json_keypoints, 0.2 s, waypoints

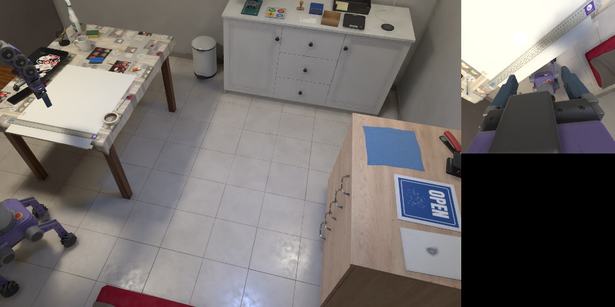R 567 -15 998, 0 0 -100, -2 -100 0, 91. Base. Camera 118 -1694 2233, 50 40 -77, 63 -78 1
{"arm": {"points": [567.7, -15.2, 1118.1, 568.4, 40.2, 998.0, 566.0, -70.8, 998.1]}, "base": [0.0, 0.0, 0.000]}

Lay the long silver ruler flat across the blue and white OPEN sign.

{"arm": {"points": [566.3, -11.7, 1105.6, 571.1, 41.9, 985.6, 560.3, -65.5, 985.7]}}
